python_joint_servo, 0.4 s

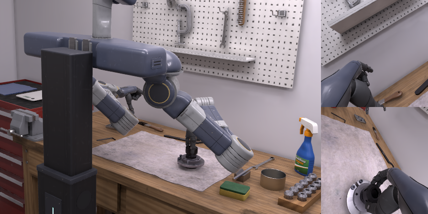R joints 61 52 -91 112 50 -66 6, 437 -116 83, 0 -1 -100, 74 67 -1, 42, tips 16 18 124, 25 75 125, 6 76 125, -10 40 61, -21 40 55. L joints -24 46 80 94 27 -79 -70, 601 299 161, 58 -22 -78, -79 10 -61, 69, tips 15 10 123, 15 -104 124, 6 -43 75, -10 -41 67, -21 -39 59. Torso joints 678. Base. Camera -932 -956 677, 78 57 -26, 60 -80 4
right.servo_j([1.063, 0.914, -1.595, 1.960, 0.877, -1.151, 0.101])
right.gripper.move(0.042)
right.move_thumb(0.016, 0.018, 0.124)
right.move_index(0.025, 0.075, 0.125)
right.move_middle(0.006, 0.076, 0.125)
right.move_ring(-0.010, 0.040, 0.061)
right.move_little(-0.021, 0.040, 0.055)
left.servo_j([-0.417, 0.803, 1.394, 1.640, 0.464, -1.384, -1.216])
left.gripper.move(0.069)
left.move_thumb(0.015, 0.010, 0.123)
left.move_index(0.015, -0.104, 0.124)
left.move_middle(0.006, -0.043, 0.075)
left.move_ring(-0.010, -0.041, 0.067)
left.move_little(-0.021, -0.039, 0.059)
torso.move(0.678)
base.move(0.000, 0.000, 0.000)

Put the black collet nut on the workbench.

right.servo_j([0.904, 1.074, -1.495, 1.616, 1.590, -1.259, -0.950])
right.gripper.move(0.028)
right.move_thumb(0.016, 0.029, 0.122)
right.move_index(0.023, 0.069, 0.124)
right.move_middle(0.007, 0.069, 0.124)
right.move_ring(-0.010, 0.041, 0.057)
right.move_little(-0.021, 0.041, 0.052)
left.servo_j([-0.417, 0.803, 1.394, 1.640, 0.463, -1.384, -1.216])
left.move_index(0.015, -0.104, 0.125)
left.move_middle(0.006, -0.043, 0.074)
